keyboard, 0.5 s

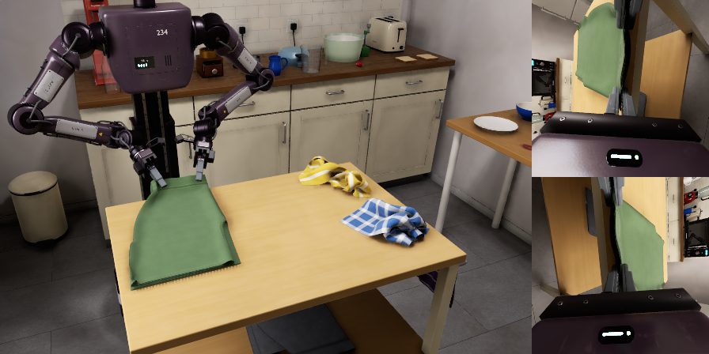R -345 747 1355, 60 54 -59, 22 -82 -53, 6. L -230 749 1402, -3 54 -84, -22 82 54, 5. Base. Camera 1597, 0 47 88, 100 0 0

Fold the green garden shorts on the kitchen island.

R> a2 r35 w8 i15 j6 x1 L> a3 r34 w8 i15 j6 x5
